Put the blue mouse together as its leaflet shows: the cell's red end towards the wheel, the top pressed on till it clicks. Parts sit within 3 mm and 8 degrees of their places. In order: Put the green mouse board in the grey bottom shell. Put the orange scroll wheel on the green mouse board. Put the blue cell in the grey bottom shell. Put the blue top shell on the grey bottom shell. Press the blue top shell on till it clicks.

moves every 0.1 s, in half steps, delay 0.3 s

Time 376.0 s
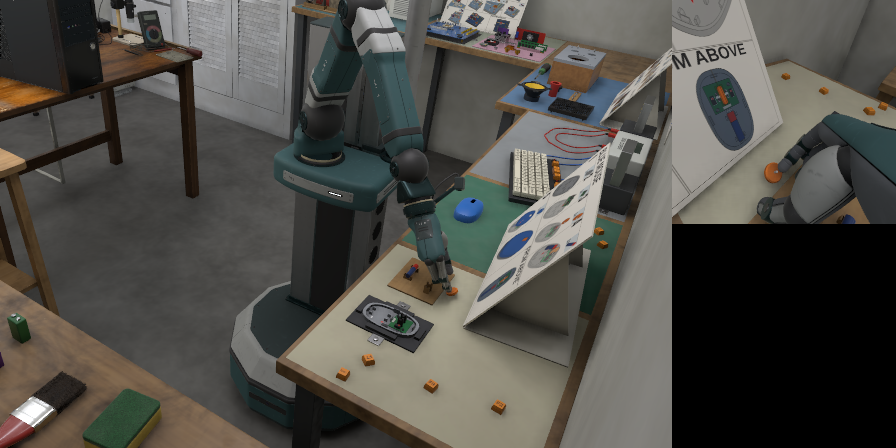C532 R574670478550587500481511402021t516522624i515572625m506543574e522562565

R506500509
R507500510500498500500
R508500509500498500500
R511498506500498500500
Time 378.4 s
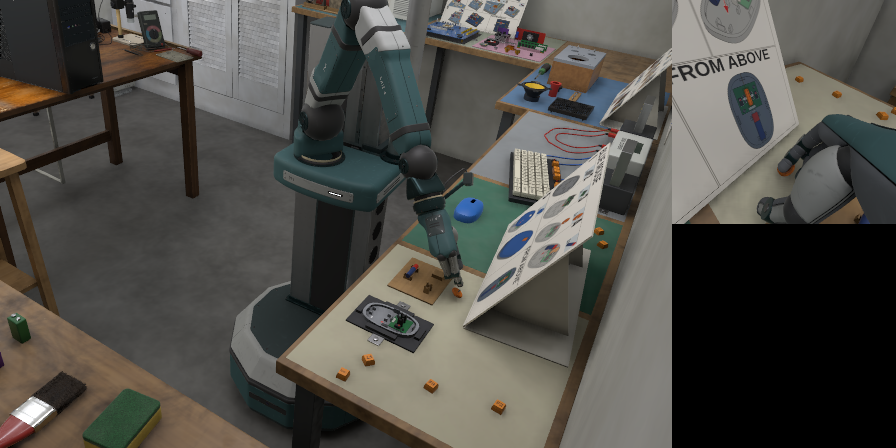C532 R579667480549587502487510401021t516522624i515572625m506543574e522562566

R484504485496500502500
R489502492
R495500496499500502500
hold
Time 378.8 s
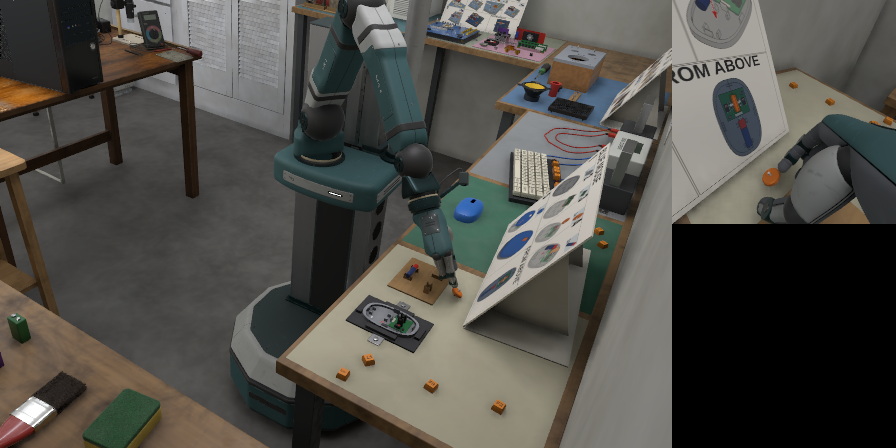C532 R575667476547589500487506401021t516522624i515572625m506543574e522562565

hold
R504502495498494506500
R509504492496486512500
R514506488496482515500
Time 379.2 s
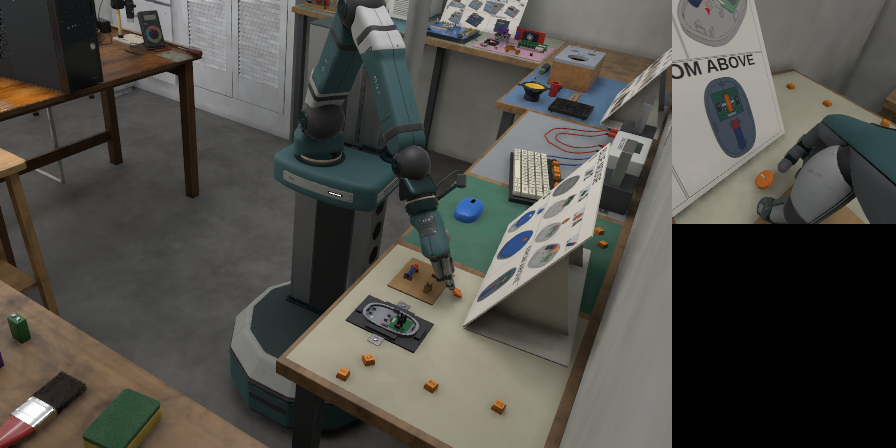C532 R574667475546589499487506401021t516522624i515572625m506543574e521562565

R514506488498480516500
R513506490498480516500
R512508491498482513500
R508512493497488508500
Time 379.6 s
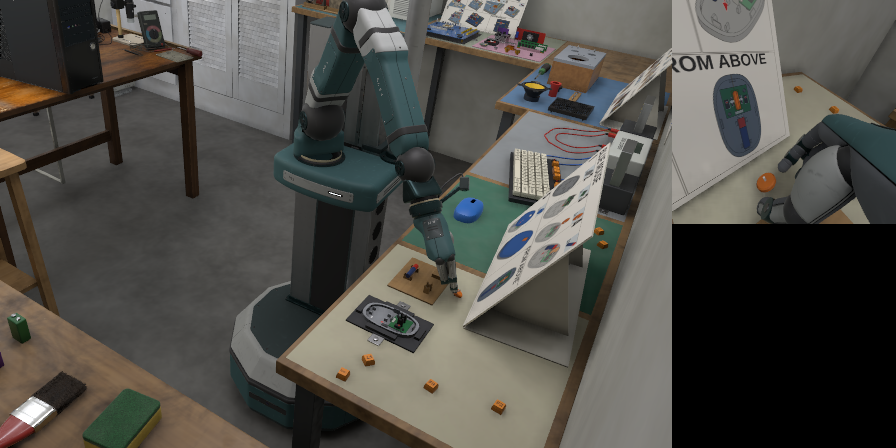C532 R576668473538593502498503400021t516522624i515572625m506543574e523564562

R505514496
R503514500500498500500
R500512500
R500508500500500500500
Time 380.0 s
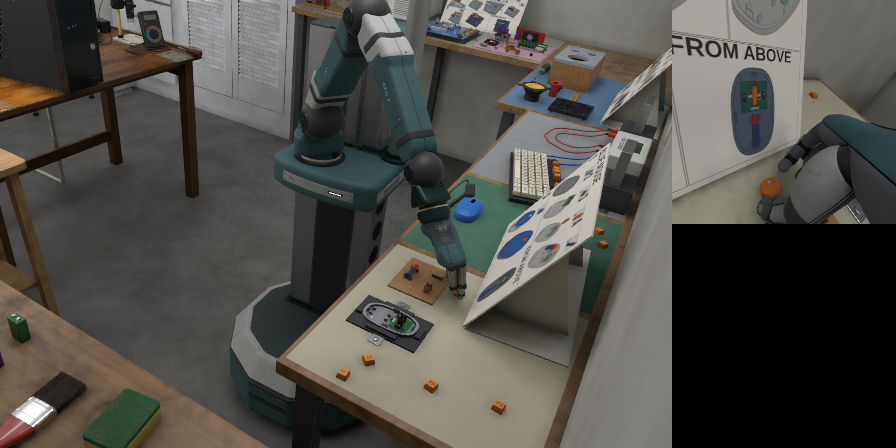C532 R577670472530595504508501400021t516522624i515572625m506543574e525566559

R500502500
hold
hold
Rt500504500i500496500
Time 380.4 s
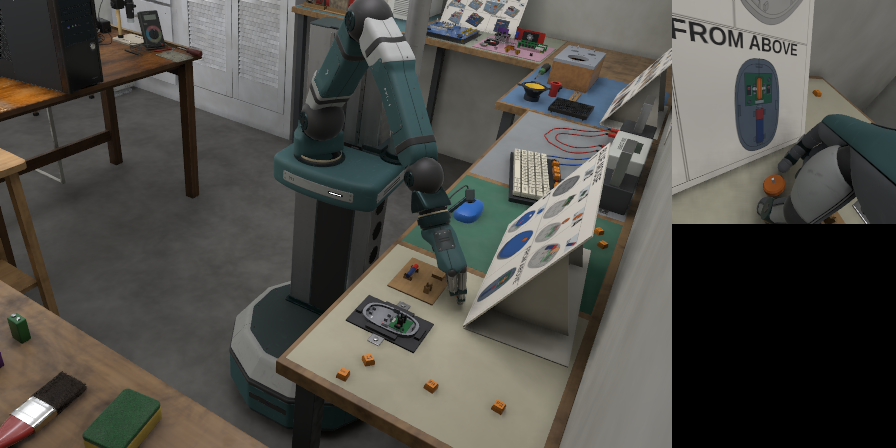C532 R578673472529596504509502400021t516522624i515572625m506543574e526566558

R500498500
R500492500i500496500
R500482500t500503500i500496500
R498472499i500496500
R492466497t500503500i500496500
R488466493500502500500t499503500i500496500
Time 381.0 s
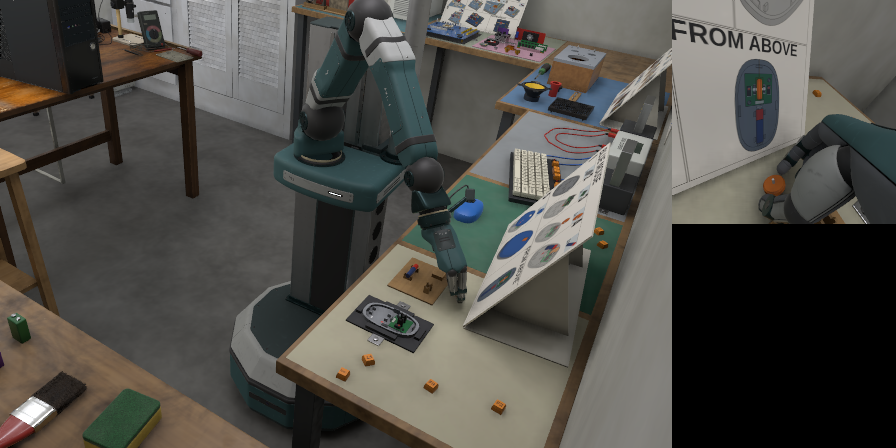C532 R578671472529595504509502400015t516526624i515568625m506543574e525566559

R486468492500504500500t499503500i500496500
R488476493t499503500i500496500
R489484494500502500500t500503500i500496500
Rt500503500i500495500
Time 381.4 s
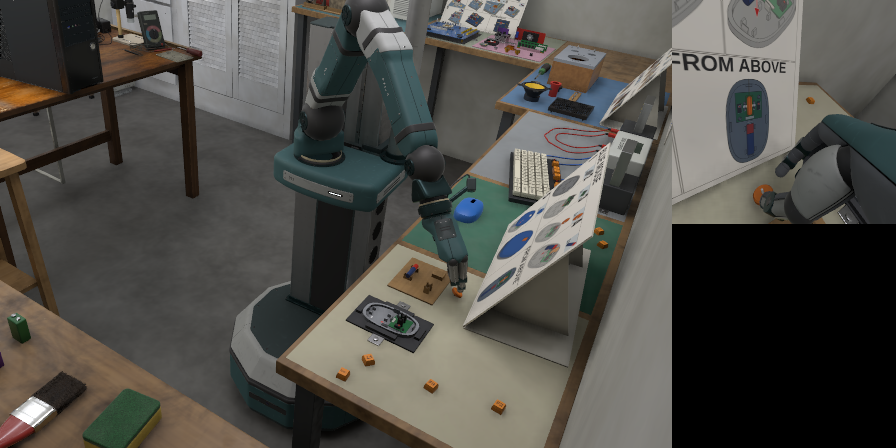C532 R576664471529596504508501400009t515529624i516563625m506543574e523564562

Rt500503500i500495500
Rt500503500i501495500
Rt500503500i501495500
Rt500501500i501495500
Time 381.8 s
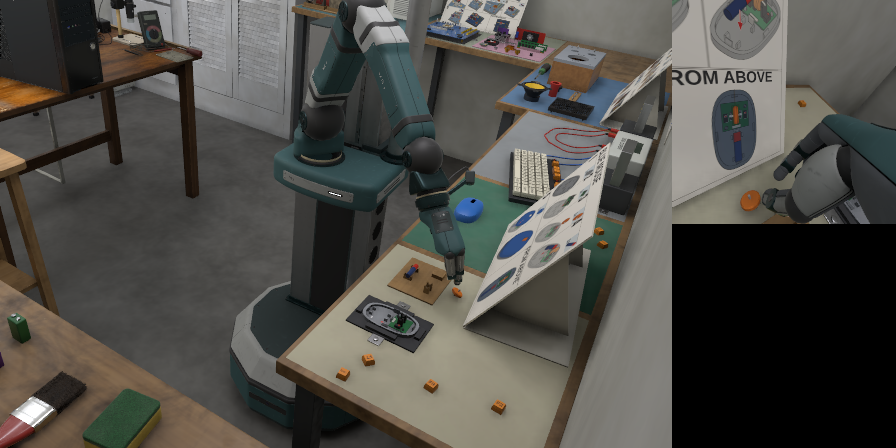C532 R574662470529596503506501400003t515533624i516558626m506543574e522563563

Rt500502500i500497499
Rt500504499i500496498m500500499
R505506504500498500500t500500499i500502500
R510512507502496501500t500492500i499513501m501500500
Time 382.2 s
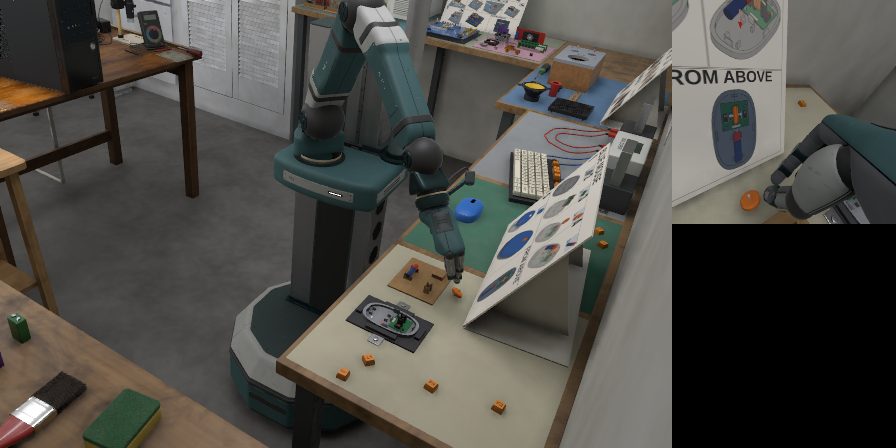C532 R574662470529596503506501400000t515535624i517553626m506543574e522563563

R512516507500496503500t500487501i499518501m500500501
R511516506499496502500t500489501i499515500
R510516507499496502500
R508518506
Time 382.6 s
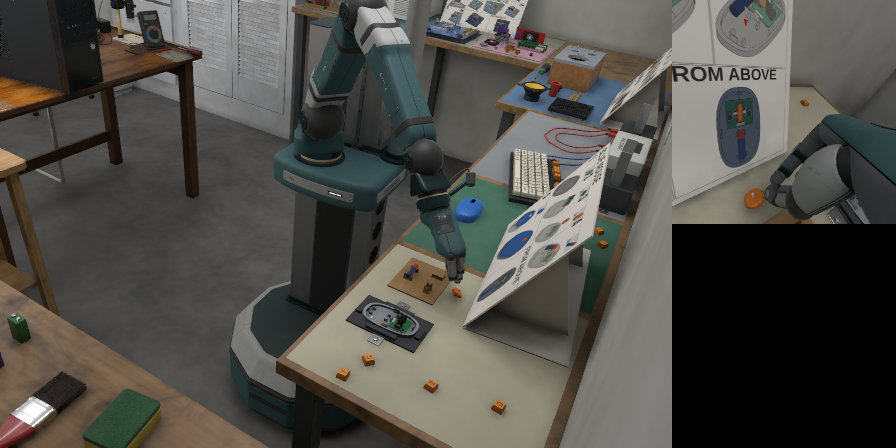C532 R576663471529596504508502400003t515533624i516558625m507543573e523564562

R505518504502498501500
R503518502
R502516501
R500516500
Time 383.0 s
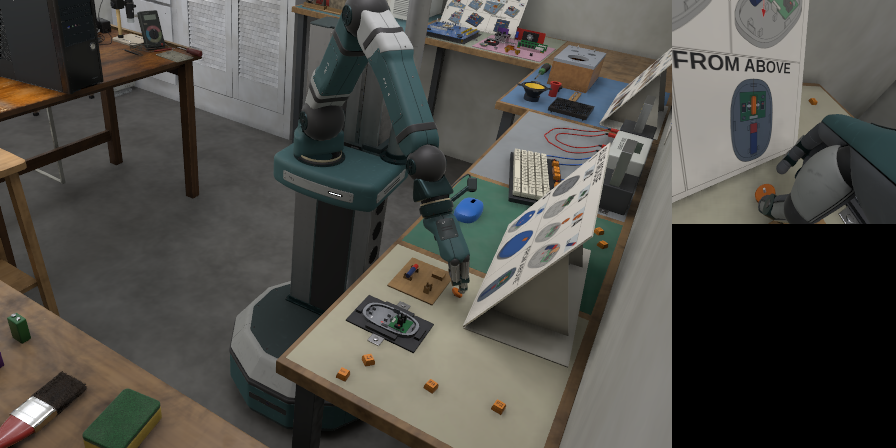C532 R577667472528596505511502401017t515524624i516569625m506544574e524565560

R500516500
R500514500
R500508500
hold
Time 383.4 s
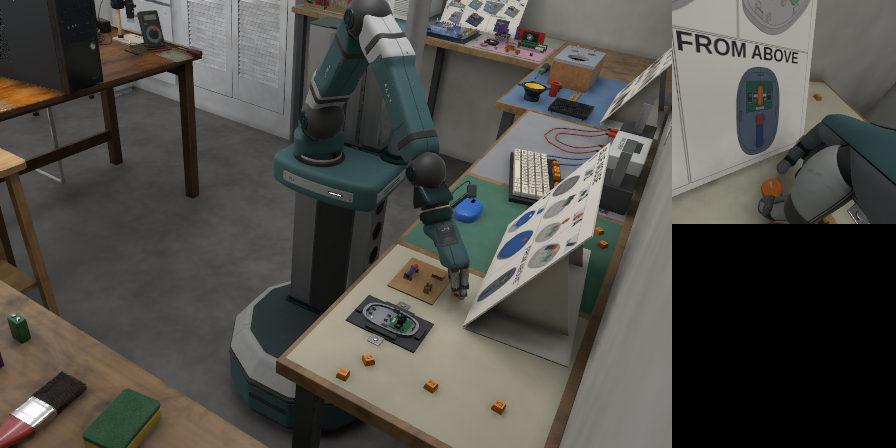C532 R578671472527596505511502401018t515524624i516569625m506544574e525566559

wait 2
Rt500506500i500496500
hold
Ri500495500
Rt500504500i500495500
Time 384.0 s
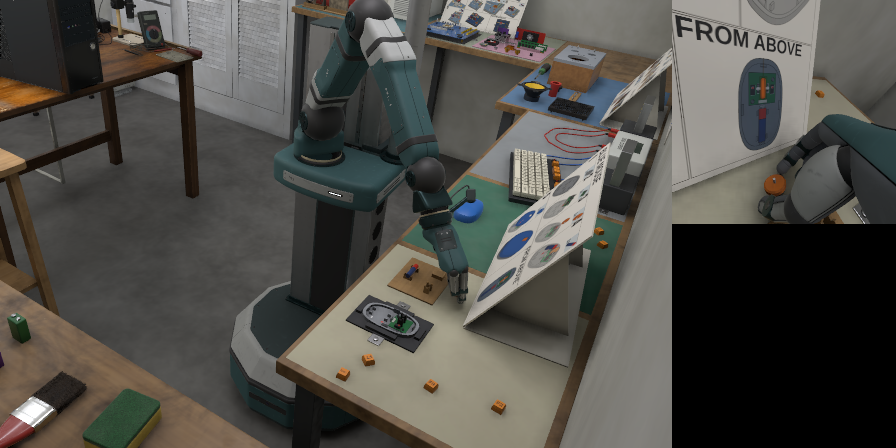C532 R578673472527596505511502401017t515524624i516569625m506544574e526566558

Rt500501500i500499500
Rt500504499i500496499m500500499
Rt501508498i501493498m500500497
hold
R500496500t501508498i501492498m500500497
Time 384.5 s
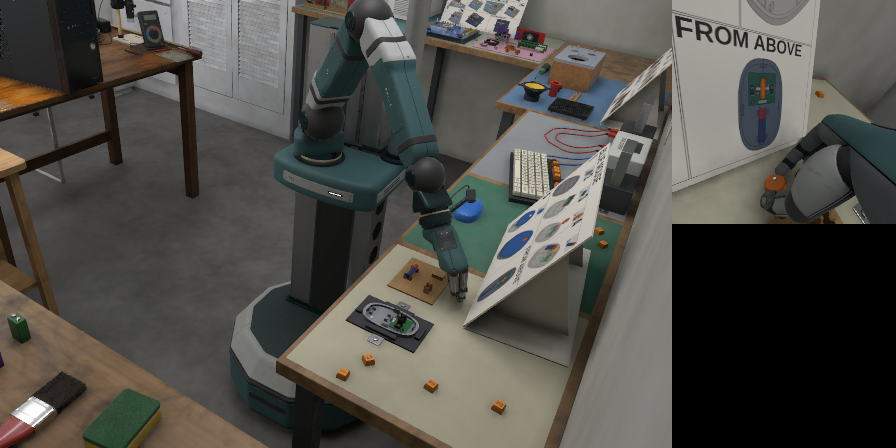C532 R578672472527596505511502401010t515529625i516566626m506544574e526566558

R500488500t500508498m500500497
R497478500m500500497
R494468498m500500497
R491464496500502500500
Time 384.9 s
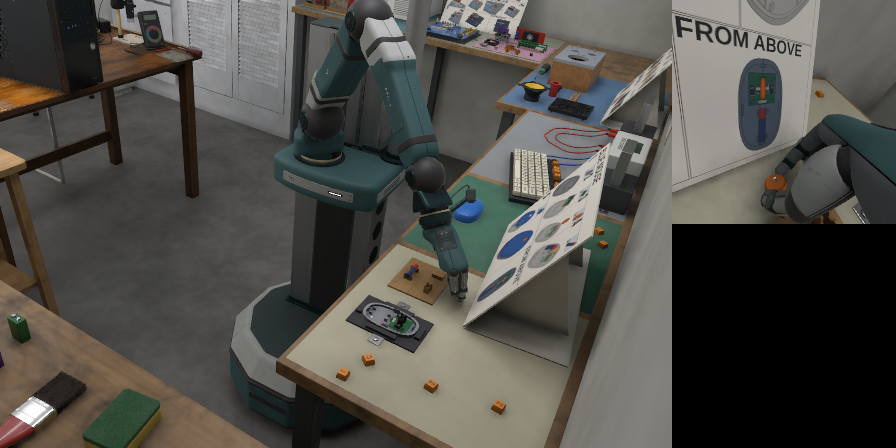C532 R578672472527596505511502401009t515530624i516565625m506544571e526566559

R486466492500504500500t501508498m500500497
R486472492
R488480493500502500500m500500497
R492488497
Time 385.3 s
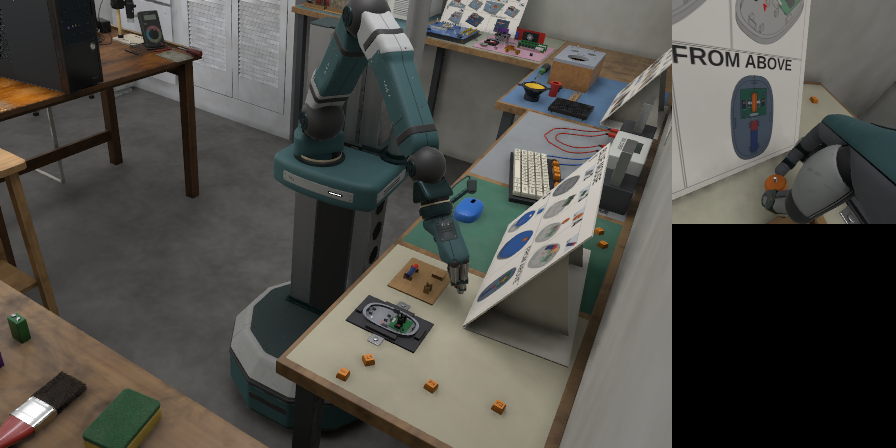C532 R576665471527596505510502401009t515530624i516565625m506544567e523564562

R497496498
Rm500501498
hold
hold
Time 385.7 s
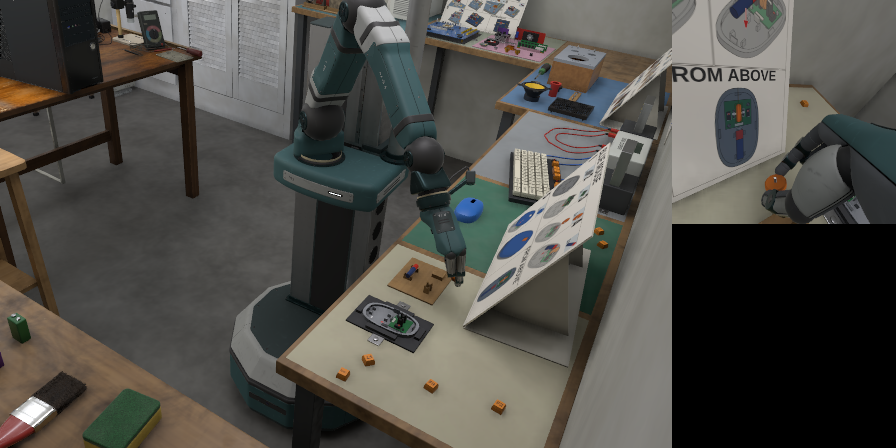C532 R574661470527596504508502400009t515530624i516565625m506544564e522563563

R495500496496494505500
R491500488492486511500
R484498481485476516500
R478498476481468523500
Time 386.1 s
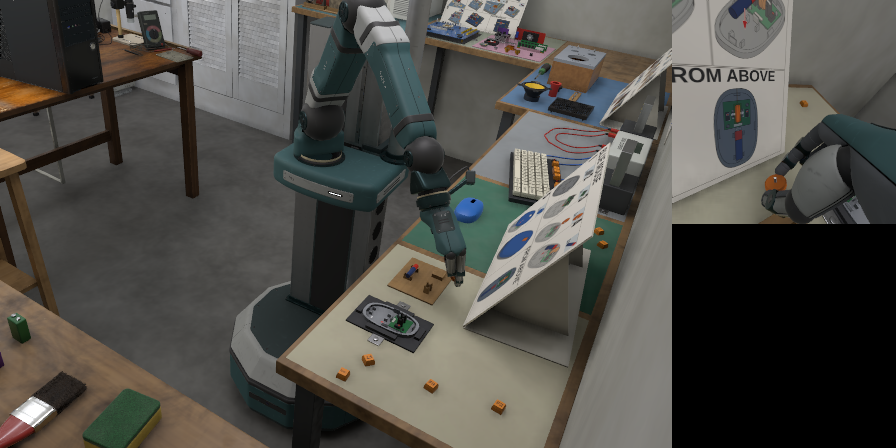C532 R574662469526597504510501401009t515530624i516565625m506545562e522563563

R471498469476460532500
R465498464471454539500
R460500463471452543500
R457500463468450546500
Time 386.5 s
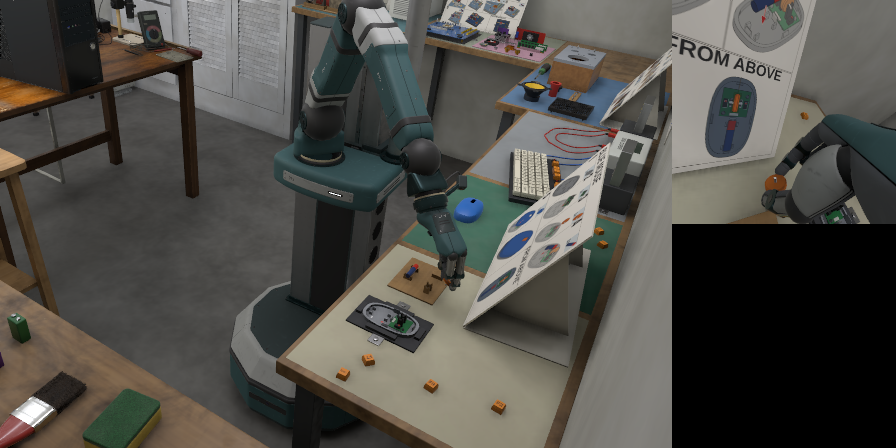C532 R569661464508600494534492406009t515530624i516565625m506545562e522564561

R456502462469452549500
R455502464469454549500
R455502469471458546500
R461504476476466542500
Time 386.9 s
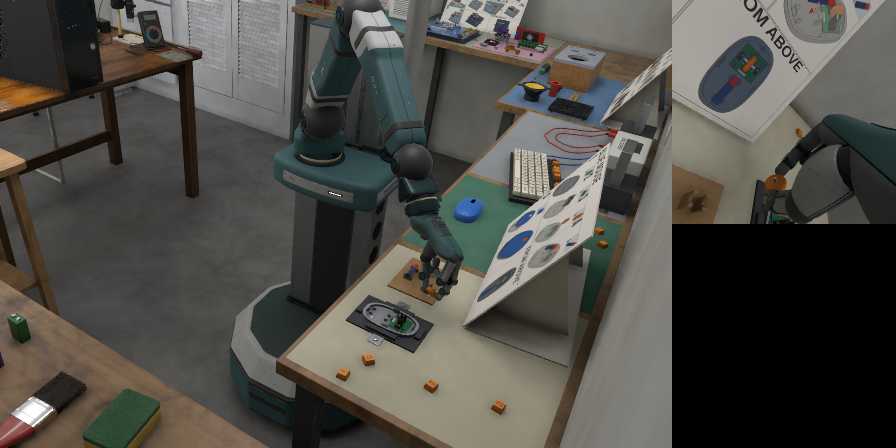C532 R559661455481593470568491428009t515530624i516565625m506545562e520565558

R468508479482472534500
R475512484487480525500
R483518490491488516500
R491520496494494508500
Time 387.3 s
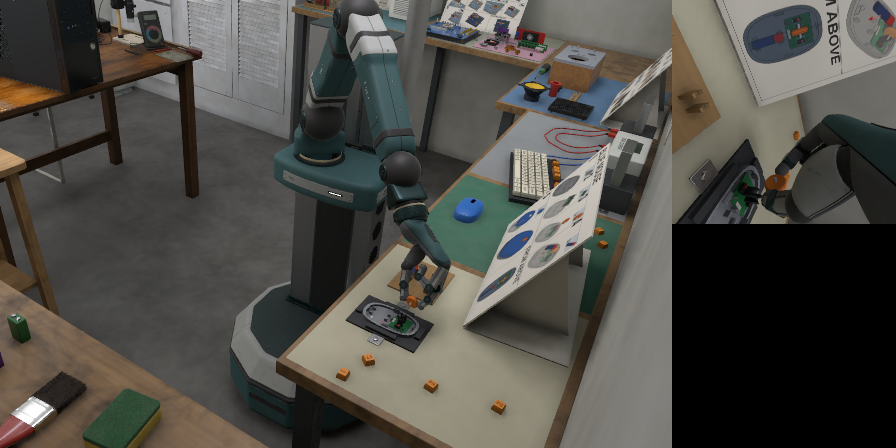C532 R550662448465577447586504450009t515530624i516565625m506545562e519566556

R496514499
hold
hold
R500500500
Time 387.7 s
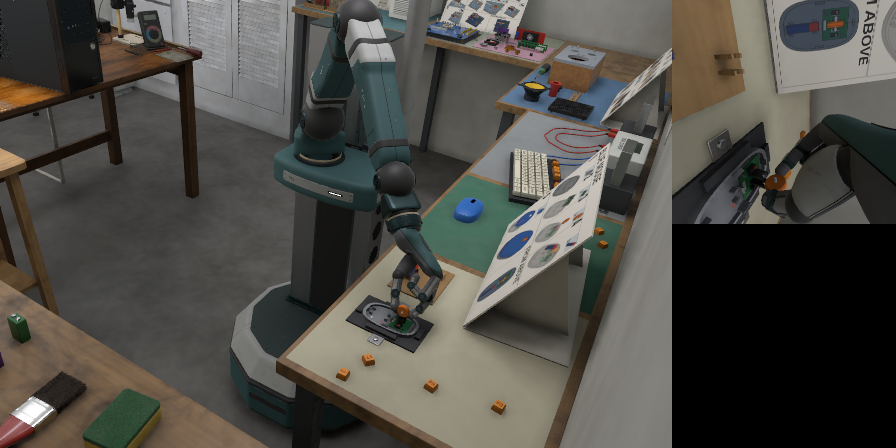C532 R548665447463572441589508455009t515530624i516565625m506545562e519567554

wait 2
R502504501
R502508501503500500500
R501510498
R500510500
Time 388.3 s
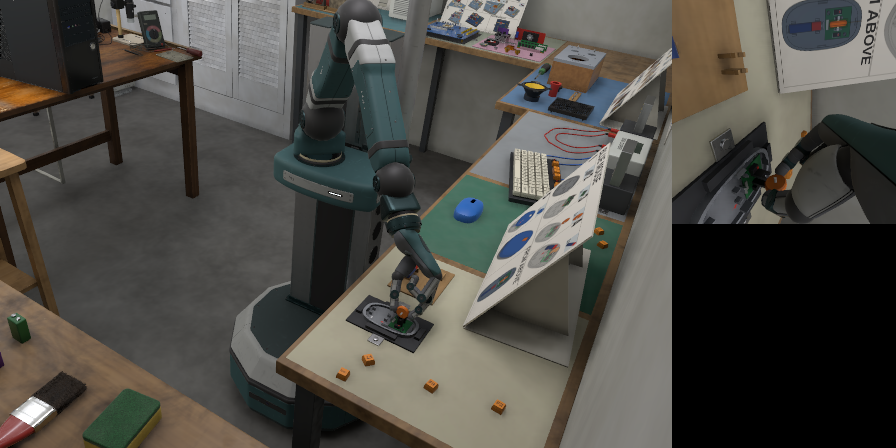C532 R548666447463572441589508454009t515530624i516565625m506545562e520567554

R500510500
R500510500
hold
hold
